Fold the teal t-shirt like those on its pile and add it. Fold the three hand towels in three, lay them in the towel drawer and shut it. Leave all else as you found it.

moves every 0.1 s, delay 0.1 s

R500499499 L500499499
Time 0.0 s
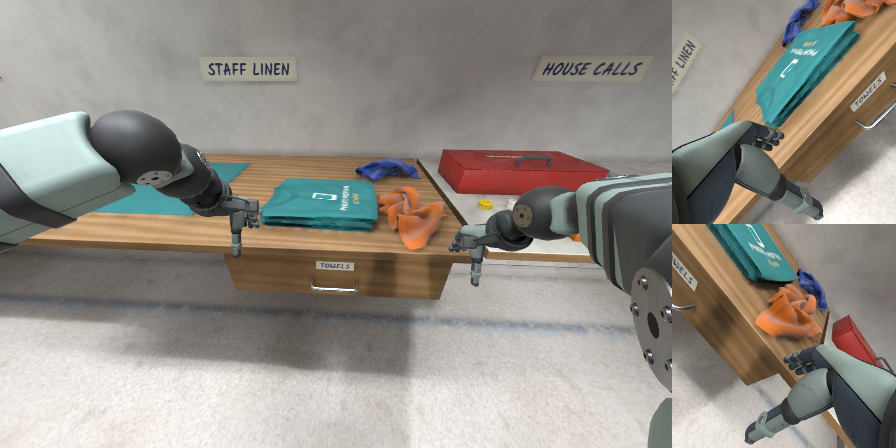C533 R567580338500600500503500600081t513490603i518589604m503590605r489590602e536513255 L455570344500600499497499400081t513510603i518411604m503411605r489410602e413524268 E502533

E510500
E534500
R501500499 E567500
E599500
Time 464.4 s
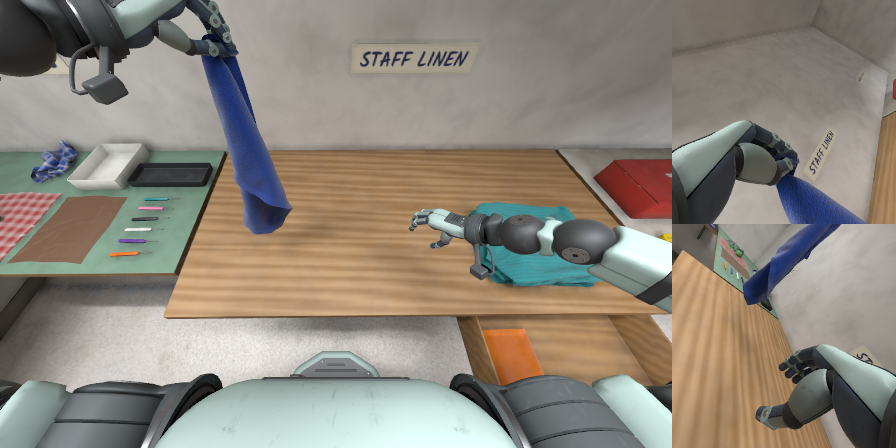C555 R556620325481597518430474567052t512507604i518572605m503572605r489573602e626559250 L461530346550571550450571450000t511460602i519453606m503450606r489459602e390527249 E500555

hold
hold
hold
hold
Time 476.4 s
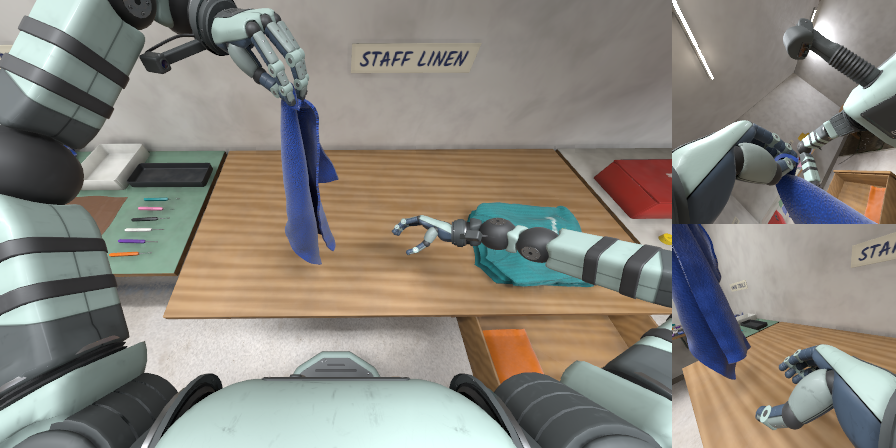C555 R544626325421553468462500593052t512507604i518572605m503572605r489573602e621563265 L486535323555573460441568543000t512460602i519453606m503451606r489459602e416541295 E500555

hold
hold
hold
hold
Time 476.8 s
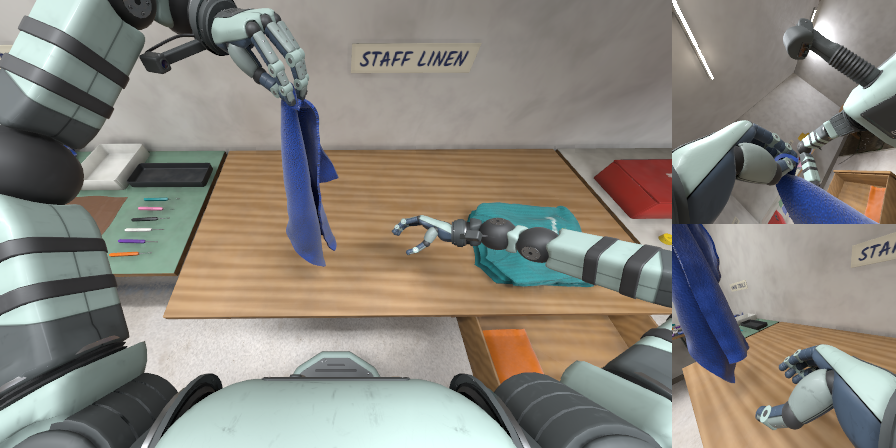C555 R544626325421553468462500593052t512507604i518572605m503572605r489573602e621563265 L486535323555573460441568543000t512460602i519453606m503451606r489459602e416541295 E500555

hold
hold
hold
hold
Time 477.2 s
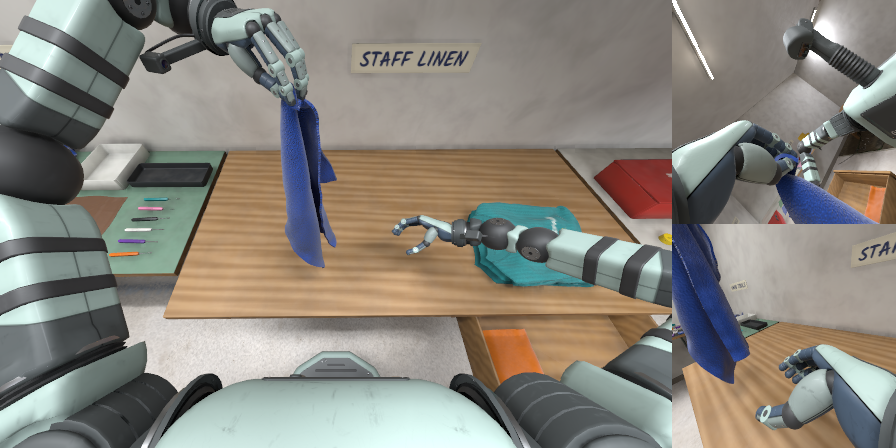C555 R544626325421553468462500593052t512507604i518572605m503572605r489573602e621563265 L486535323555573460441568543000t512460602i519453606m503451606r489459602e416541295 E500555

hold
hold
hold
hold
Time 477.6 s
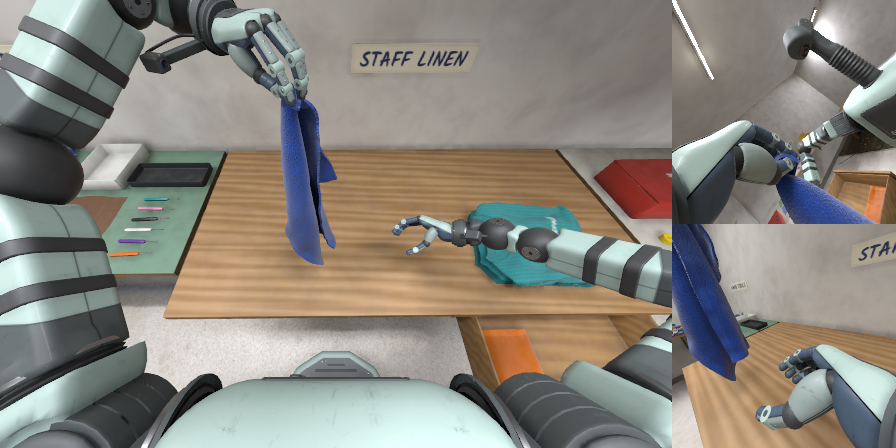C555 R544626325421553468462500593052t512507604i518572605m503572605r489573602e621563265 L486535323555573460441568543000t512460602i519453606m503451606r489459602e416541295 E500555

hold
hold
hold
hold
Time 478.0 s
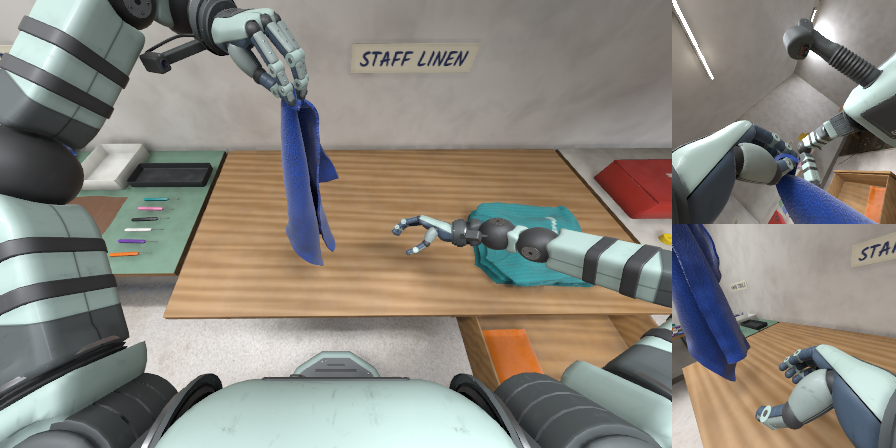C555 R544626325421553468462500593052t512507604i518572605m503572605r489573602e621563265 L486535323555573460441568543000t512460602i519453606m503451606r489459602e416541295 E500555

hold
hold
hold
hold
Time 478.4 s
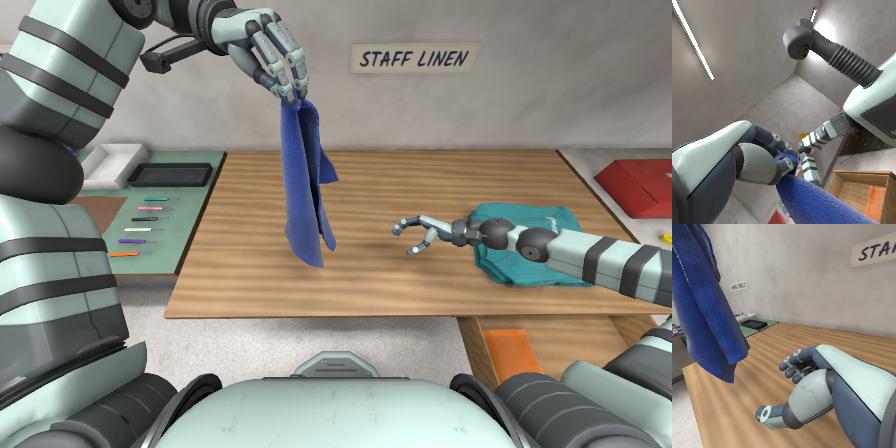C555 R544626325421553468462500593052t512507604i518572605m503572605r489573602e621563265 L486535323555573460441568543000t512460602i519453606m503451606r489459602e416541295 E500555

hold
hold
hold
hold
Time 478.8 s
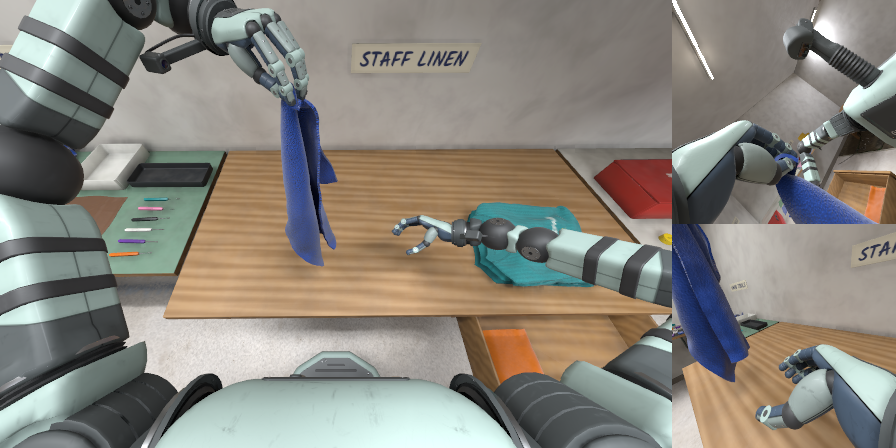C555 R544626325421553468462500593052t512507604i518572605m503572605r489573602e621563265 L486535323555573460441568543000t512460602i519453606m503451606r489459602e416541295 E500555

hold
hold
hold
R494487501500503503500
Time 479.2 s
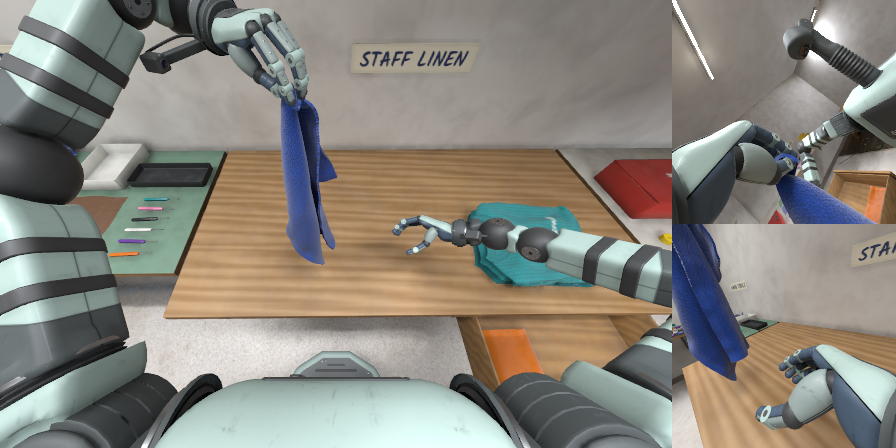C555 R544626325421553468462500593052t512507604i518572605m503572605r489573602e621563265 L486535323555573460441568543000t512460602i519453606m503451606r489459602e416541295 E500555

R488474504499506505500
R485469505499507505500
R485469505499506505500
R485470505499506506500
